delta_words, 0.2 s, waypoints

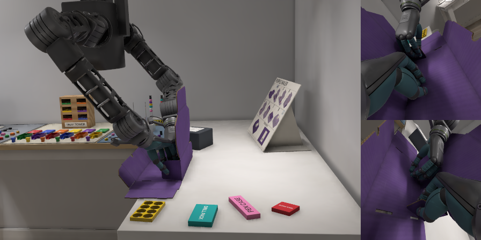R -60 388 1298, 34 94 -1, 47 -17 86, 0, tips 11 34 122, 21 45 124, 6 47 124, -13 49 122. L -50 402 1418, 1 98 -17, -10 17 98, 10, tips 15 -34 124, 21 -59 126, 4 -60 125, -12 -60 122. Base. Camera 422, -1 17 99, 100 5 0

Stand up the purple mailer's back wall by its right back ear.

R left 6 down 12 near 1 tipleft 1t508528488i496482490m499493496r501494497 L left 1 down 15 away 5 tipaway 0 open 10t500509502i500500500m500501500r500500500 B500500500
